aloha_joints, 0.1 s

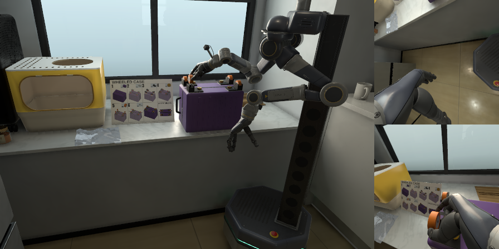R joints 2 42 -58 93 -11 -88 117, 565 39 1024, 50 48 -72, 69 -72 0, 28, tips 15 17 124, 15 74 125, 6 45 63, -10 42 56, -22 42 51. L joints -13 -57 17 129 0 -63 -1, 127 306 811, -44 26 -86, -90 -4 44, 96, tips 15 12 123, 21 -106 124, 4 -106 125, -13 -107 122, -28 -104 102. Torso joints 638. Base. Camera -150 1357 1392, 44 -80 -41, -87 -50 3
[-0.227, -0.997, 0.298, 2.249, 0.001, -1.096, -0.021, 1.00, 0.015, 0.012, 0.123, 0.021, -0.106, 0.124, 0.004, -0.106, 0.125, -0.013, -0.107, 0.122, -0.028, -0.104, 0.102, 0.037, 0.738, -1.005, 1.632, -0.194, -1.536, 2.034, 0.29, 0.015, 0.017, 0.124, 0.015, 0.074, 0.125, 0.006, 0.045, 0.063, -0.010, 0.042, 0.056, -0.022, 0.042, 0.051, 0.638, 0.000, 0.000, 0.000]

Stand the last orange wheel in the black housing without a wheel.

[-0.227, -0.997, 0.297, 2.249, 0.001, -1.096, -0.021, 1.00, 0.015, 0.012, 0.123, 0.021, -0.106, 0.124, 0.004, -0.106, 0.125, -0.013, -0.107, 0.122, -0.028, -0.104, 0.102, 0.044, 0.723, -1.015, 1.634, -0.212, -1.520, 2.043, 0.13, 0.016, 0.035, 0.121, 0.017, 0.056, 0.121, 0.006, 0.045, 0.063, -0.011, 0.042, 0.057, -0.022, 0.042, 0.051, 0.638, 0.000, 0.000, 0.000]
